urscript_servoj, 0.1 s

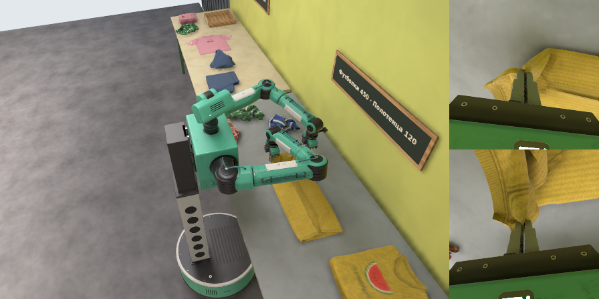R joints 93 11 -100 115 87 -75 104, 403 72 951, -1 9 -100, 0 -100 -9, 4. L joints 96 19 -105 84 98 -84 64, 622 68 956, -7 10 -99, 0 -99 -10, 2. Torso joints 651. Base. Camera -101 -1220 2297, 13 73 -68, 97 -23 -6
servoj([1.6176, 0.1905, -1.7530, 2.0023, 1.5184, -1.3023, 1.8147]) # right
rq_move(245) # right
servoj([1.6702, 0.3297, -1.8374, 1.4678, 1.7048, -1.4699, 1.1099]) # left
rq_move(249) # left
set_torso([0.651])
set_base([0.000, 0.000, 0.0000])

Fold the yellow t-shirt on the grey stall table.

servoj([1.6171, 0.1930, -1.7528, 2.0041, 1.5177, -1.3009, 1.8144]) # right
rq_move(249) # right
servoj([1.6702, 0.3281, -1.8374, 1.4667, 1.7048, -1.4706, 1.1105]) # left
rq_move(250) # left
set_base([0.000, -0.002, -0.0002])
